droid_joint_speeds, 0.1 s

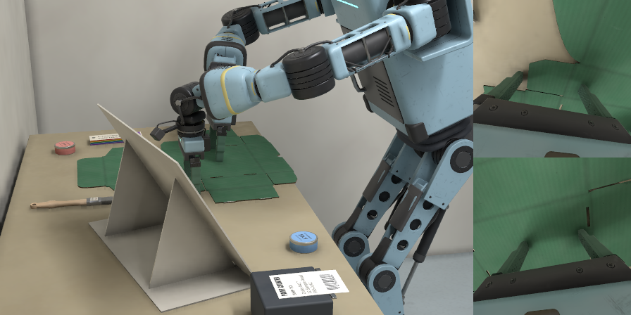R joints 95 17 -98 88 67 -75 76, 494 -44 16, 11 0 -99, -1 -100 0, 99. L joints 96 21 -94 63 82 -73 43, 591 158 14, 0 -2 -100, 0 -100 2, 110. Torso joints 445. Base. Camera 833 1857 671, -19 -92 -33, -98 21 -1

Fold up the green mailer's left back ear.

[-0.02, 0.07, -0.01, 0.24, -0.08, -0.05, 0.18, 0.10, 0.07, 0.12, 0.03, 0.28, -0.01, -0.09, 0.08, 0.00, 0.000, 0.000, 0.000, 0.00]
